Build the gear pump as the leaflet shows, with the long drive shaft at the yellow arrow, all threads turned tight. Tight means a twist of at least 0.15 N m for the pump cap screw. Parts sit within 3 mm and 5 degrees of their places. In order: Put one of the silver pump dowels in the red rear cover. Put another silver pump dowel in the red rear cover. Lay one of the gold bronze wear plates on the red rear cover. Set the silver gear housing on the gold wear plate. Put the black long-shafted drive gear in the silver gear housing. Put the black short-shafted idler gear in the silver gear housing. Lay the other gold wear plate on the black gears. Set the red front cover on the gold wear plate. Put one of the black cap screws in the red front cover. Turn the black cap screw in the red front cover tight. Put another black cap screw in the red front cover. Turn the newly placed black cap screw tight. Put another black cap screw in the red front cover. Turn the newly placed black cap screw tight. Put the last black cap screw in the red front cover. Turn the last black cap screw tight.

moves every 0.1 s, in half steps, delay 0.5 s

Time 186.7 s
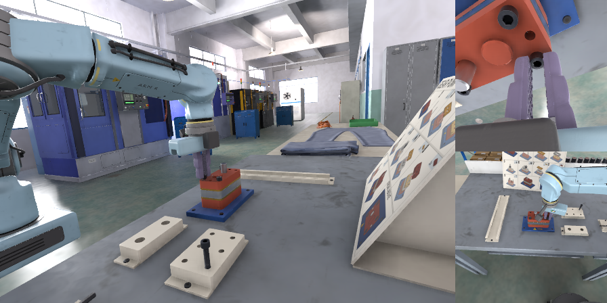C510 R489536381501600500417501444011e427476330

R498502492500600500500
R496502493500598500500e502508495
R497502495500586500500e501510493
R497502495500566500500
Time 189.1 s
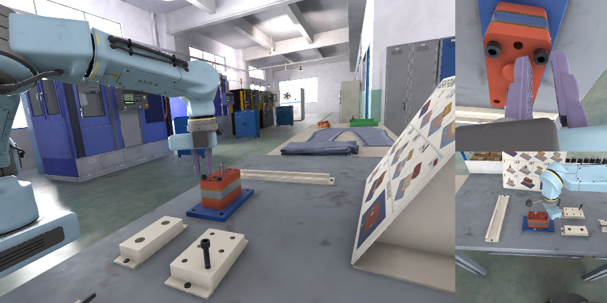C510 R490534381501600499400501495017e427473331

R493500504498400501500e499500498
R494500501498402501500
R493500499500400500500
R493500499500400500500
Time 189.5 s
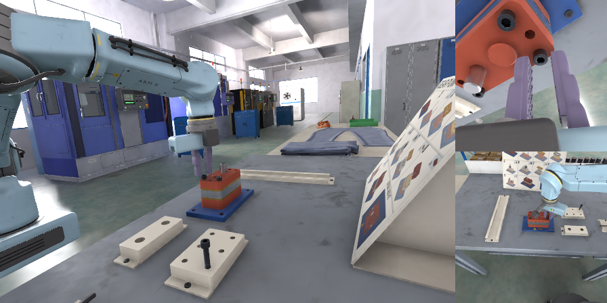C510 R489534382501600500431501428017e427473332

R495500498500402500500
R495500498500400500500e498502497
R493498495500402500500
R494500494500402500500
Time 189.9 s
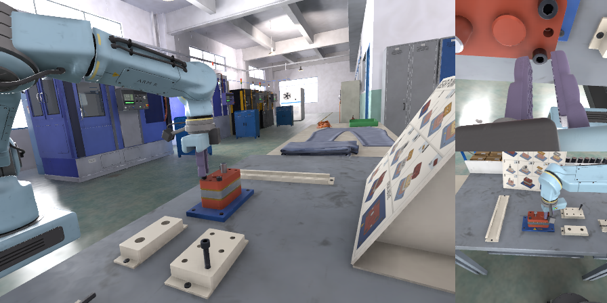C510 R488534382501600500500500400017e427472332

R497500495500402500500
R499500494500402500500e496502493
R499500494500404500500
R499500494500404500500
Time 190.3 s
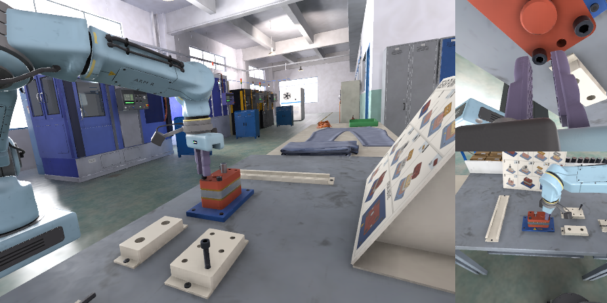C510 R486534382500600499574499433017e425472331

R501500493500406500500
R502502492502406499500
R503504494502406499500e499508494
R504506495500410500500
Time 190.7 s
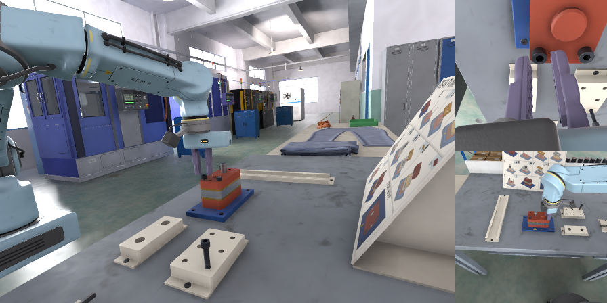C510 R486534381500600499600499492017e425472330

R505506497500424500500
R504506500500444500500
R503504501500470500500
R501500502
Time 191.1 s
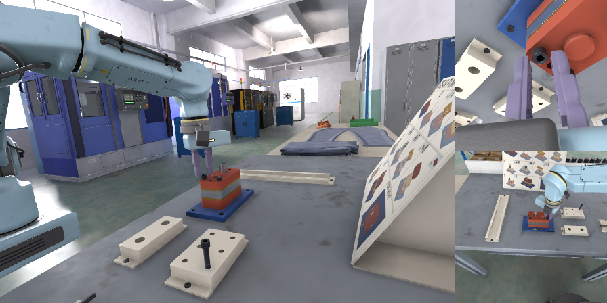C510 R486535379501600500581499559017e424471329

R501500502
hold
R500500500
hold
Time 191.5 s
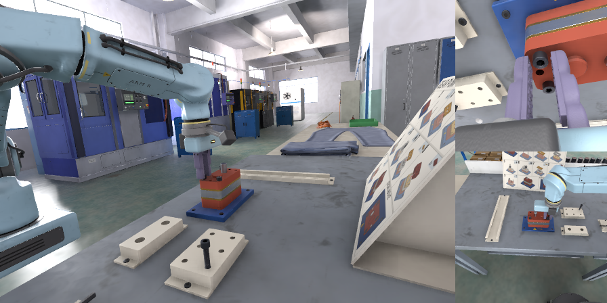C510 R487536379501600500549500587017e425472330

R500500500500500500483
hold
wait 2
R499500498500510500500
R498500501500534500500e501504497
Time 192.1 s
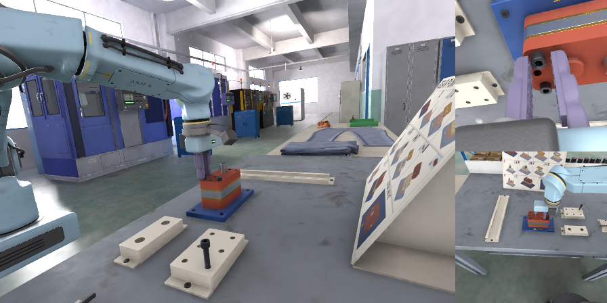C510 R487536379501600500549500587015e425472330

R497500502500560500500
R497500502500580500500
R498500504500592500500
R498500504500594500500e502504499
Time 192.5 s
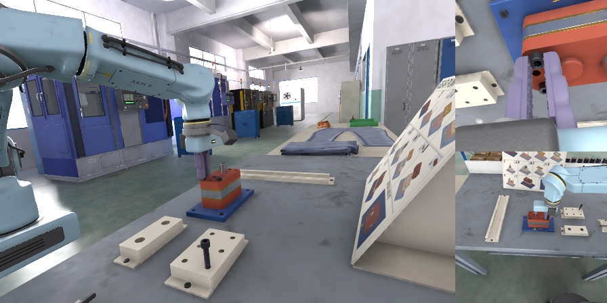C510 R487536379501600500551500586011e425472330

R499500503500594500500
R500500504500596500500
R500500504500596500500
R502500503500594500500e504506500
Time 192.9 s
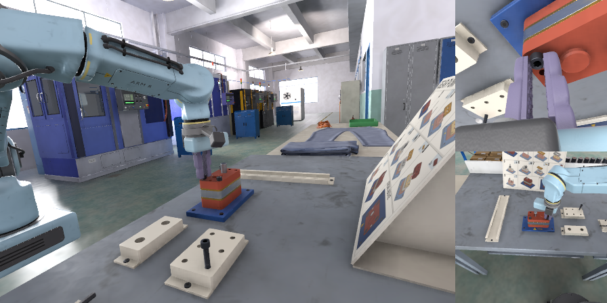C510 R487536380501600500585499553011e425472330

R502500503500596500500
R504500502500598500500
R504500502500600500500
R505500502500600500500e505508502
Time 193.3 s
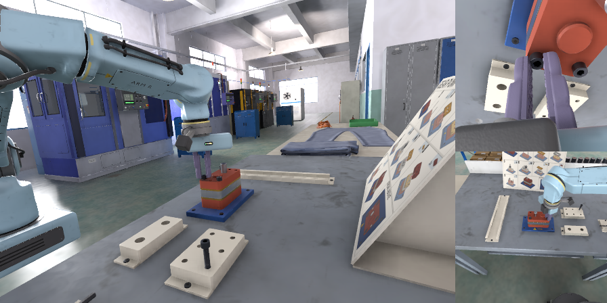C510 R487536381501600499599499484011e425472330

R505500502500600500500
R506500499500598500500
R506500499500600500500
R505500497500600500500
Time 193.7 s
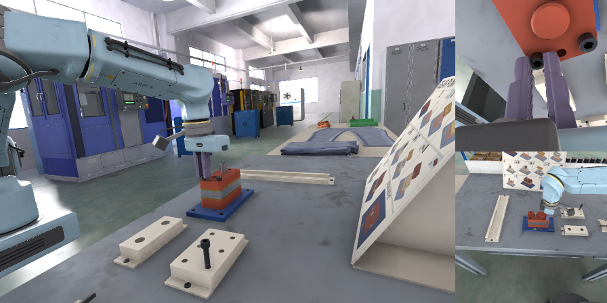C510 R487536381501600499563499422010e426473331

R505500497500598500500e503508498
R506500494500600500500
R504500495500598500500
R503500494500598500500
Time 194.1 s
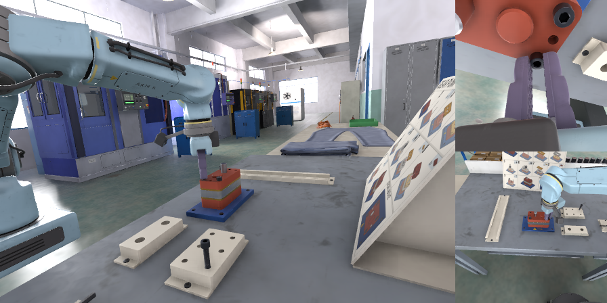C510 R488536382501600499492499400010e427474331

R503500494500600500500e500506496
R502500492500600500500
R501500493500598500500
R501500493500598500500
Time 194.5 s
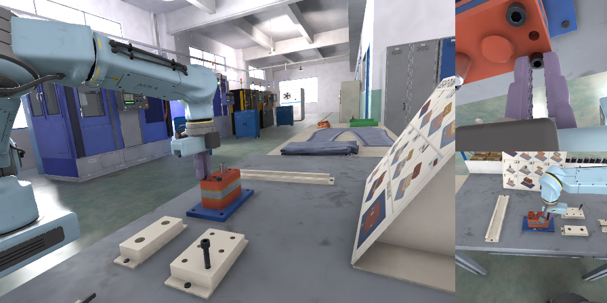C510 R489536382501600499426500432010e427475331

R499500494500600500500e498508492
R499500494500598500500
R497500495500588500500
R497500495500572500500
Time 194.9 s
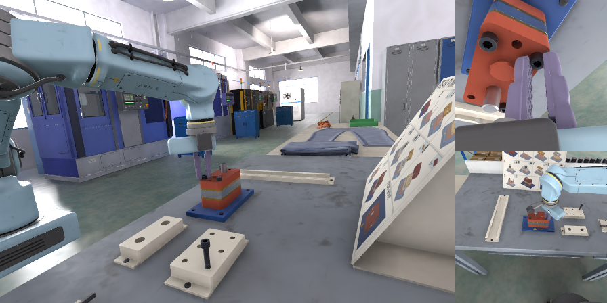C510 R489536381501600500400501501011e427475330

R498500497500546500500
R499500498500518500500
R499500498500504500500
hold
